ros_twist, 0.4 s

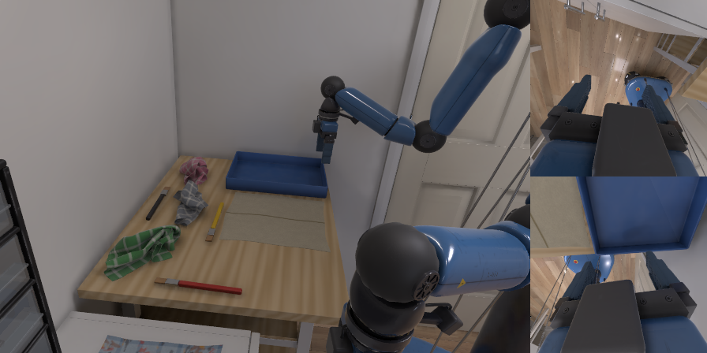R 446 -388 138, 0 0 -100, 3 -100 0, 94. L 536 451 145, 0 0 -100, 0 -100 0, 94. Base. Camera 678 718 583, -3 -90 -44, -100 0 6

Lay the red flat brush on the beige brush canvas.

right_twist: {linear: {x: 0.036, y: 0.092, z: -0.004}, angular: {x: 0.00, y: 0.00, z: 0.40}}
right_gripper: {position: 0.082}
left_twist: {linear: {x: 0.015, y: -0.060, z: -0.007}, angular: {x: 0.00, y: 0.00, z: -0.01}}
left_gripper: {position: 0.082}
cmd_vel: {linear: {x: 0.000, y: 0.000}, angular: {z: 0.000}}
